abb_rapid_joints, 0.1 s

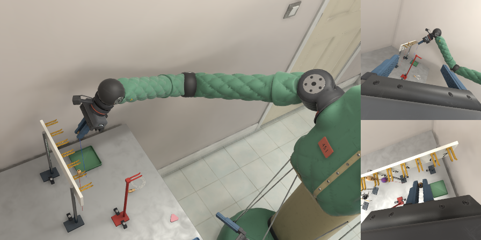R joints 48 43 -25 96 -133 91 19, 923 -429 331, 54 4 -84, 7 -100 0, 11. L joints 32 35 -19 127 -100 52 -2, 700 85 449, 41 -91 -11, -88 -42 23, 110. Torso joints 760. Camera 1073 349 1419, -37 -52 -77, -90 40 16
T_ROB_R: MoveAbsJ [48.5,43.1,-25.2,95.7,-133.0,90.5,19.0], vmax, fine, tool0;
T_ROB_R: g_MoveTo 11.3;
T_ROB_L: MoveAbsJ [31.9,34.6,-18.9,126.6,-99.7,51.7,-1.6], vmax, fine, tool0;
T_ROB_L: g_MoveTo 110.0;
Set_torso [759.9];

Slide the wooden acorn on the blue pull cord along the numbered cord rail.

T_ROB_R: MoveAbsJ [48.8,44.7,-24.5,92.7,-131.4,88.7,15.9], vmax, fine, tool0;
T_ROB_R: g_MoveTo 0.3;
T_ROB_L: MoveAbsJ [31.9,34.6,-18.9,126.7,-99.8,51.7,-1.6], vmax, fine, tool0;
